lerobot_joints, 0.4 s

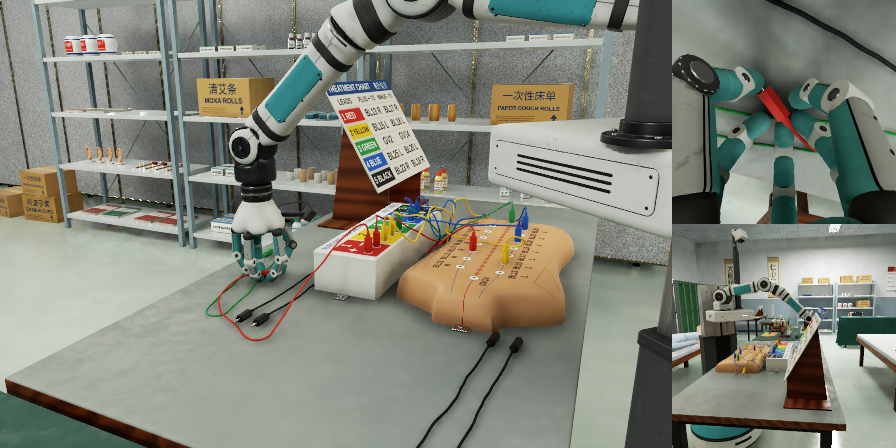R joints -43 70 63 -1 47 -63, 552 453 16, 0 -2 -100, -28 96 -2, 29, tips 0 -40 145, 20 -7 147, 8 11 147, -8 11 146, -20 -7 146. Torso joints 767. Base. Camera -447 630 395, 91 -30 -27, -32 -95 -1
{"j1.pos": -42.9, "j2.pos": 70.3, "j3.pos": 62.7, "j4.pos": -1.3, "j5.pos": 47.4, "j6.pos": -62.7, "grip.pos": 18, "thumb_x.pos": 0.0, "thumb_y.pos": -39.6, "thumb_z.pos": 145.1, "index_x.pos": 19.6, "index_y.pos": -6.5, "index_z.pos": 146.6, "middle_x.pos": 8.3, "middle_y.pos": 11.4, "middle_z.pos": 146.6, "ring_x.pos": -8.0, "ring_y.pos": 11.1, "ring_z.pos": 146.3, "little_x.pos": -19.7, "little_y.pos": -6.9, "little_z.pos": 146.0, "t1.pos": 766.6, "forward.pos": 0.0, "left.pos": 0.0, "turn_left.pos": 0.0}

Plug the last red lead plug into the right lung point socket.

{"j1.pos": -42.9, "j2.pos": 68.9, "j3.pos": 63.7, "j4.pos": -1.2, "j5.pos": 47.8, "j6.pos": -62.7, "grip.pos": 19, "thumb_x.pos": 0.0, "thumb_y.pos": -40.3, "thumb_z.pos": 145.9, "index_x.pos": 20.1, "index_y.pos": -6.5, "index_z.pos": 146.7, "middle_x.pos": 8.6, "middle_y.pos": 11.1, "middle_z.pos": 146.5, "ring_x.pos": -7.6, "ring_y.pos": 10.6, "ring_z.pos": 146.3, "little_x.pos": -20.0, "little_y.pos": -6.7, "little_z.pos": 146.1, "t1.pos": 766.5, "forward.pos": -0.1, "left.pos": 0.1, "turn_left.pos": 0.0}
